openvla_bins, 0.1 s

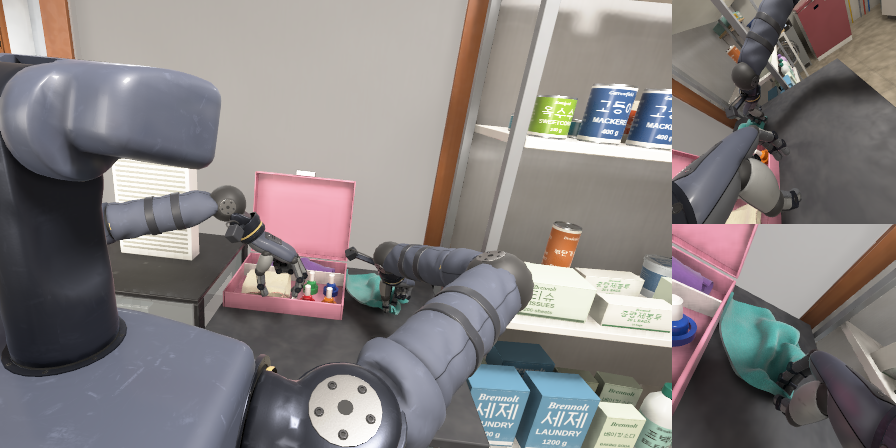R 139 223 997, -8 93 36, 45 -29 84, 1, tips 16 40 123, 24 57 125, 5 55 124, -10 43 56, -22 41 51. L -124 146 819, -6 94 34, -98 1 -19, 49, tips 15 -15 124, 24 -79 125, 6 -79 125, -10 -40 66, -22 -39 60. Base. Camera 545, 9 -94 -33

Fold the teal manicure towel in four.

129 126 121 128 126 127 0 128 128 128 128 127 128 128 128 128 128 128 128 128 128 128 128 128 128 128 128 128 130 128 128 128 128 128 128 128 128 128 128 128 128 128 128 128 128 128 128
